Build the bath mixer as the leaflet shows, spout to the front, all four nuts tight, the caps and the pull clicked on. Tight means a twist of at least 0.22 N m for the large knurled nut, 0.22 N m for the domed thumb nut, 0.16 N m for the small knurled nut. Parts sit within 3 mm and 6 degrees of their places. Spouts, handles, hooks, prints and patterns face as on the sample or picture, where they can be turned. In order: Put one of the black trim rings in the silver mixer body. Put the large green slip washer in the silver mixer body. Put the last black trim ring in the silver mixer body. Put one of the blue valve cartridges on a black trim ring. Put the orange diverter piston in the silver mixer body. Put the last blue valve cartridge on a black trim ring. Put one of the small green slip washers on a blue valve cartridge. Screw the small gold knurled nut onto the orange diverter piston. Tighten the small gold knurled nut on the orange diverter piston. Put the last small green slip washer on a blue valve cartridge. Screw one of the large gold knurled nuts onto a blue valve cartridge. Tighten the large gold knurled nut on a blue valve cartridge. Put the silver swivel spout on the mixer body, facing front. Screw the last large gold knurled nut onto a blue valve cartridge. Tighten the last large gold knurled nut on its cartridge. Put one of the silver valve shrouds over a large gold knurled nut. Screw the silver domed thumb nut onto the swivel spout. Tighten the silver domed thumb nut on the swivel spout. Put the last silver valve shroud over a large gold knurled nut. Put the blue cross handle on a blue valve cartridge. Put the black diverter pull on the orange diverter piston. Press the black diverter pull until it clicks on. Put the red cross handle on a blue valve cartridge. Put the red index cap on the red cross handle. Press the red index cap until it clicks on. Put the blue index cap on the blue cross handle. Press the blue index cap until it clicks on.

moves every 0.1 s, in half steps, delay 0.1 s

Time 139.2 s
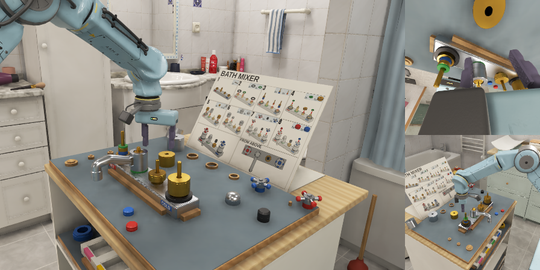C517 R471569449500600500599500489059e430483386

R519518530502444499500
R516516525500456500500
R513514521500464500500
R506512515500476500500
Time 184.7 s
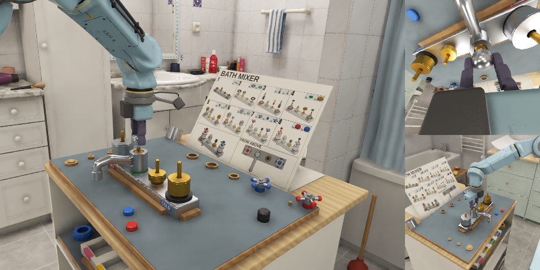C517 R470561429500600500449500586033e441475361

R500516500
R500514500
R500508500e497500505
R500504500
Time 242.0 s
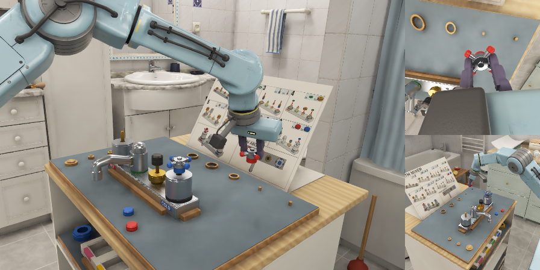C517 R530562422517594530588499452027e448493382

R401486534501484502500e432456503
R400486536501484502500
R401486534498484501500
R403484531498486501500
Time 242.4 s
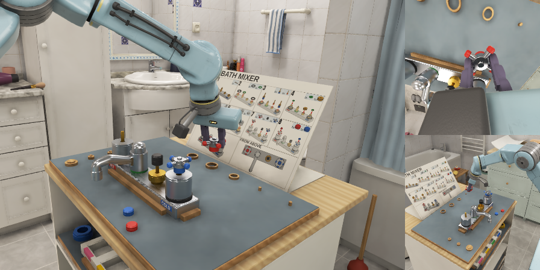C517 R508559429513594532593500463027e433482382

R401486534500486500500
R400486534500484500500
R401486534500484500500
R401486534500484500500
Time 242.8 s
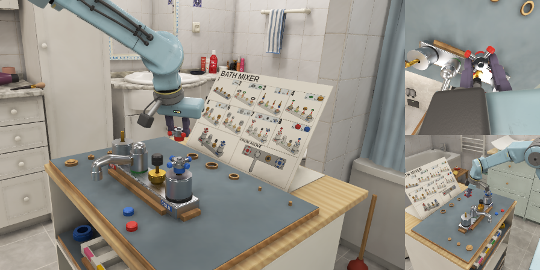C517 R486555437510594533596499474027e420474380

R401486534500484500500
R405486532500486500500
R409488531500486500500e455486495
R420490526501488502500
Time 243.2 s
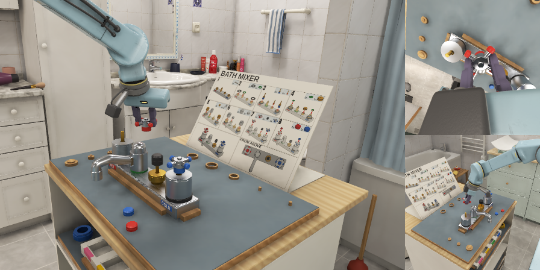C517 R463552445506594534599499486027e407469376

R437496521499490502500
R453500516498492501500
R468502512500494500500
R481504508
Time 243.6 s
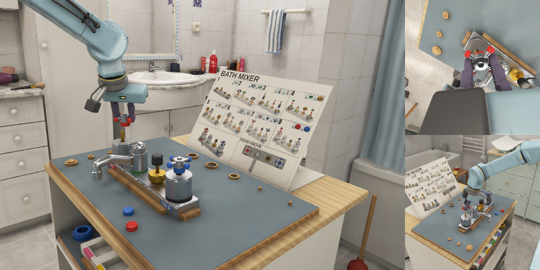C517 R452552449503594534600500492027e403468376

hold
hold
hold
hold
hold
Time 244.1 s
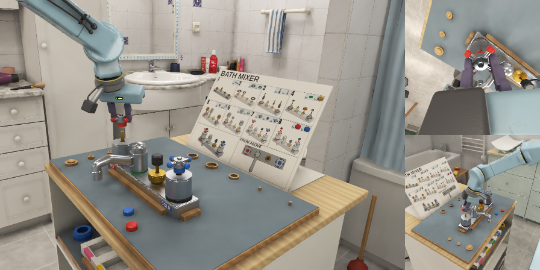C517 R450552449503594534600500493027e402468376

R501504498492500500500
R501510498485500500500
R500516500490500501500
R502520499
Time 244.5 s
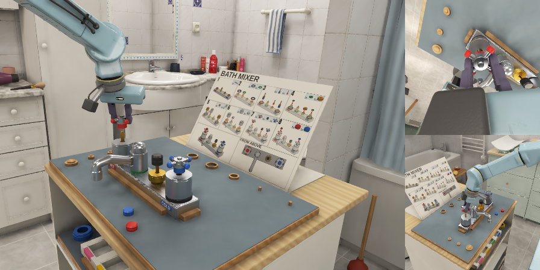C517 R451554449502596528600500493027e402469378

R502526499
R500530500
R500532500
R500534500
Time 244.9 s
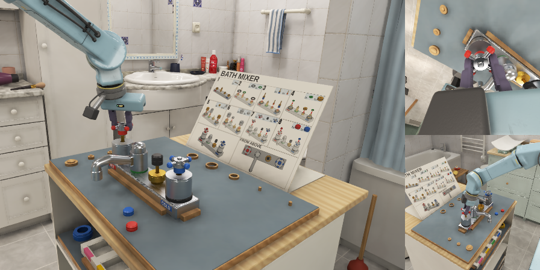C517 R451558449503596528600500492027e403470380

R501534502498500501500
R501528502
R501520502
hold
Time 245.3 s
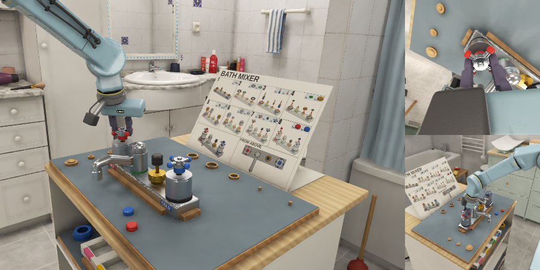C517 R451562449503596528600499492027e403471381

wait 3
R501514502
R500508500
R500504500
R500500500499500502511
hold
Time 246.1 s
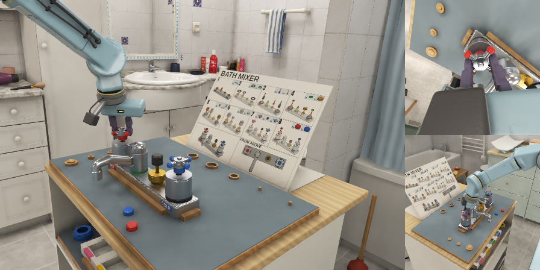C517 R451562449503596528600499492027e403471381

R500500500500502500500
hold
hold
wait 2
R499486496
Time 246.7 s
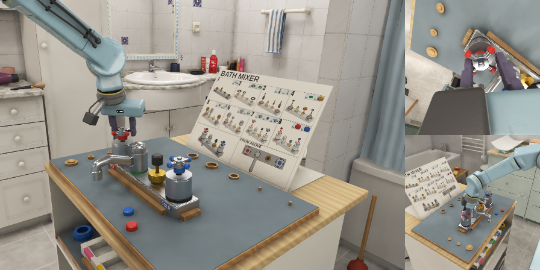C517 R451562449503596527600500492038e403471381

R498474492
R499466490
R500470487498502501496
R509484466496506501500
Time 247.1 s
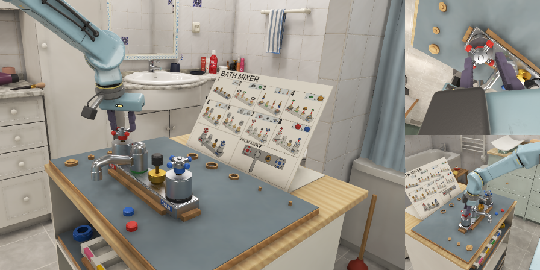C517 R450557448503596527600499491038e402469378

R518504442494510500500
R529520421490514501500e498492480
R531532407488516502500
R530536405488516503500
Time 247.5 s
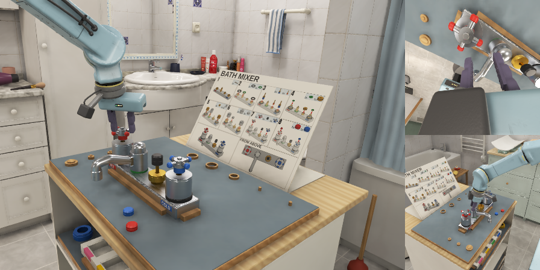C517 R455558433504598521598499483034e402466373

R532536403488518503500
R532538403488518503500
R532538403488516503500
R532538403487516504500
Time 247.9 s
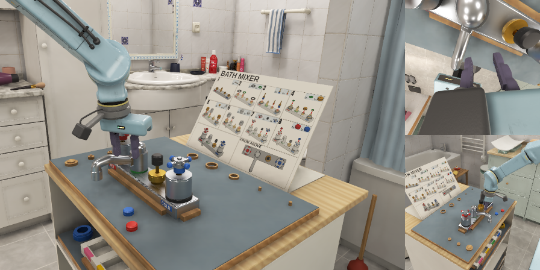C517 R462566412504599513595500470034e406465369

R530536405488516503500
R526536413488516503500e523506506
R525532422490514503500e524508510
R520528440492512502500
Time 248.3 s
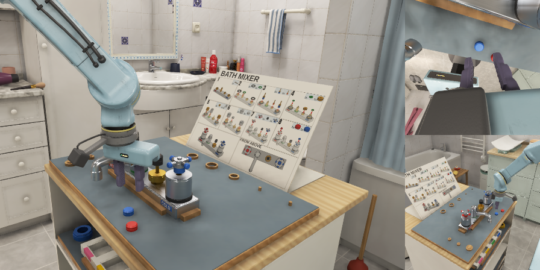C517 R467573394502600505592500460034e410466369

R515524452494508502500
R510520470496506501500
R506514484
hold
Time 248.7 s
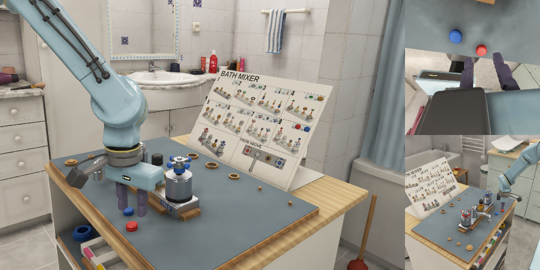C517 R471578383501600500588500453034e415468370

R499502498
hold
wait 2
R500504500
R500510500
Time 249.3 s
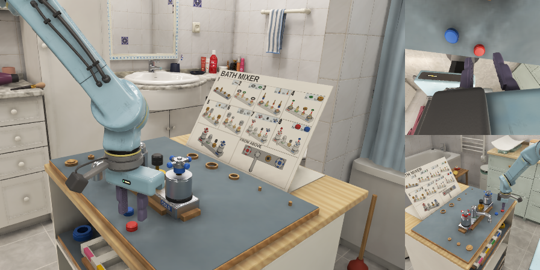C517 R471579382501600500588500453034e416468370

R500516500
R500518500
R502520499
R502522499
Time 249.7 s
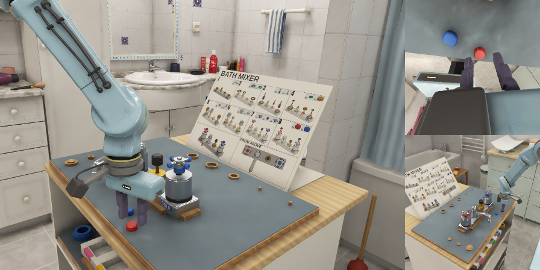C517 R471582382501600500588500453034e418469372

R502518499
R502510499498498501466
R502504499
R500502500500502500500
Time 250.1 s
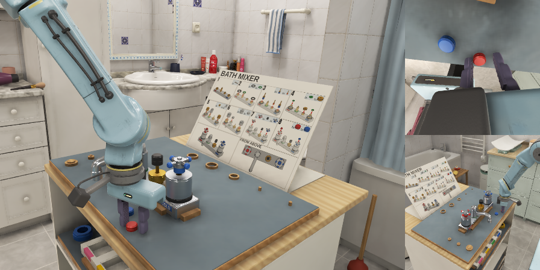C517 R471586382500600499589500454028e420471374

R500500500
hold
hold
R499486504
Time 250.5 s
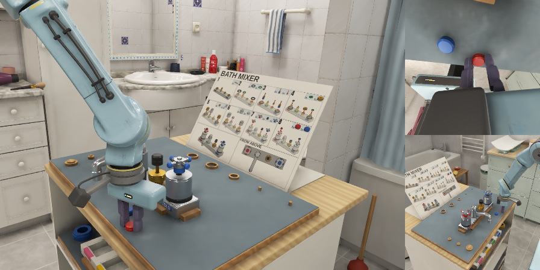C517 R471586382500600500588500453020e420471374

R496470514
R489456539
R482450566
R475450585
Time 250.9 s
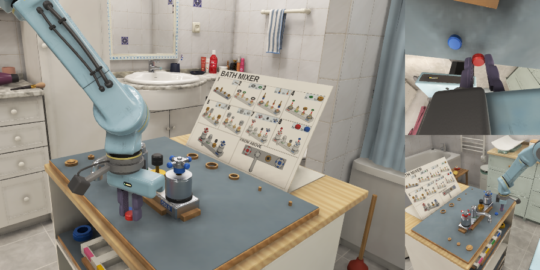C517 R470580386500600500588500453020e416469373

R471454592e456500519
R472456596e461504524
R472460594e469506524
R474460593e474508524
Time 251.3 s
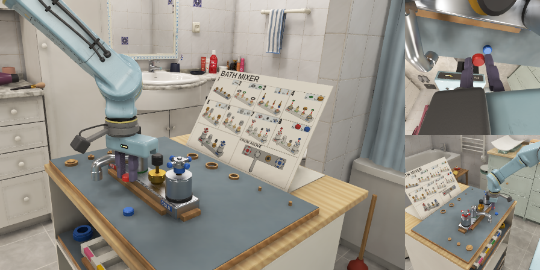C517 R464570406501600499588499453020e406469376

R471458598e477512528
R470460596e479516529
R472460594e482518532
R474462589e487518533
